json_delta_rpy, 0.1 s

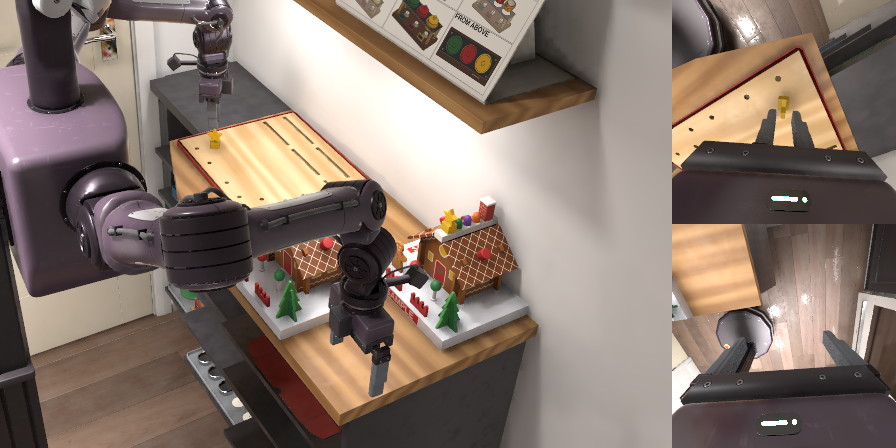R 363 -399 192, 0 0 -100, 0 -100 0, 110. L 509 518 90, 0 -1 -100, 52 85 0, 22. Base. Camera -181 -1216 1169, 42 69 -59, 88 -48 6

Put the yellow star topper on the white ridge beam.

{"left": {"position": {"x": 0.4, "y": -0.8, "z": -7.7}}}
